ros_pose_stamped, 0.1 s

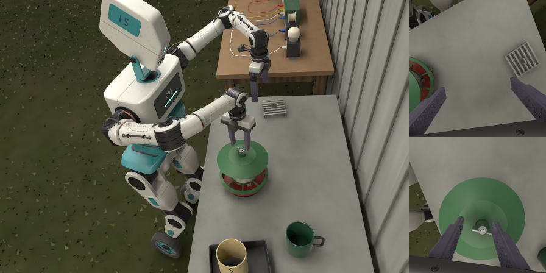R 446 -7 994, 0 0 -100, 99 -15 0, 56. L 436 279 1059, 0 0 -100, 0 100 0, 128. Base. Camera 854 -876 2049, -39 59 -71, 90 42 -14
right_pose: {position: {x: 0.4463, y: -0.0066, z: 0.9936}, orientation: {x: -0.757, y: -0.653, z: -0.001, w: 0.002}}
right_gripper: {position: 0.0558}
left_pose: {position: {x: 0.4363, y: 0.2786, z: 1.0591}, orientation: {x: 0.000, y: -1.000, z: -0.001, w: 0.001}}
left_gripper: {position: 0.1279}
base: {forward: 0.0000, left: 0.0000, turn_left: 0.000}

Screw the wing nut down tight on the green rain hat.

right_pose: {position: {x: 0.4554, y: -0.0152, z: 0.9876}, orientation: {x: -0.758, y: -0.653, z: -0.001, w: 0.000}}
left_pose: {position: {x: 0.4367, y: 0.2787, z: 1.0589}, orientation: {x: 0.000, y: -1.000, z: -0.001, w: 0.001}}
left_gripper: {position: 0.1280}
